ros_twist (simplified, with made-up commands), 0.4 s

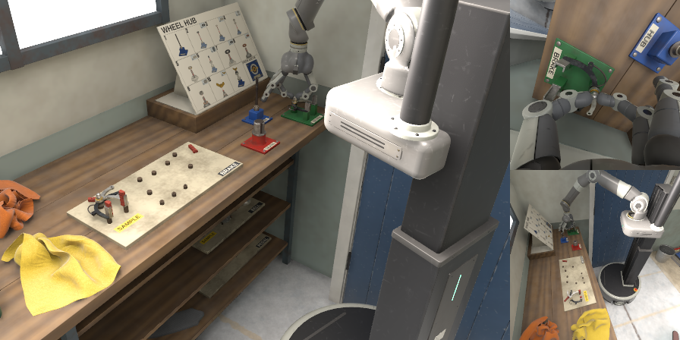R 671 -233 63, 0 0 -100, 74 67 1, 6, tips 0 -16 158, 30 106 171, 0 12 160, -30 104 171. Base. Camera -490 849 768, 66 -52 -54, -61 -80 2

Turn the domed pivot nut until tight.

twist: {linear: {x: 0.001, y: -0.003, z: 0.000}, angular: {x: 0.00, y: 0.00, z: -1.97}}
gripper: {position: 0.000}
thumb: {thumb_x: 0.000, thumb_y: 0.003, thumb_z: -0.002}
index: {index_x: 0.000, index_y: -0.014, index_z: 0.009}
middle: {middle_x: 0.000, middle_y: -0.007, middle_z: -0.005}
ring: {ring_x: 0.000, ring_y: -0.014, ring_z: 0.007}
cmd_vel: {linear: {x: 0.000, y: 0.000}, angular: {z: 0.000}}
